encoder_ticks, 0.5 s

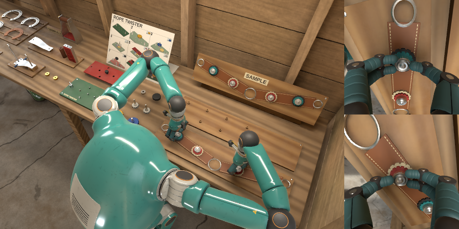R joints 83 97 -47 133 -79 89 -115, 381 -291 882, -1 0 -100, 100 -9 -1, 21, tips 0 -23 130, 12 14 131, -12 16 131. L joints 120 45 -73 132 -81 87 116, 308 22 881, -1 0 -100, 100 5 -1, 21, tips 0 22 130, 12 -15 131, -12 -16 132. Torso joints 374. Base. Camera -152 -488 1949, 39 46 -80, 73 -68 -3
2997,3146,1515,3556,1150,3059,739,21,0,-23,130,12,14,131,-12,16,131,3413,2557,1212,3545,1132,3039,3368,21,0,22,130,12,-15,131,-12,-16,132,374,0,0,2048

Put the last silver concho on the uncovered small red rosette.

3006,3164,1495,3563,1149,3042,1475,6,0,-8,122,12,2,124,-12,3,124,3369,2549,1255,3545,1121,3082,2623,6,0,9,123,12,-4,125,-12,-2,123,374,0,0,2048
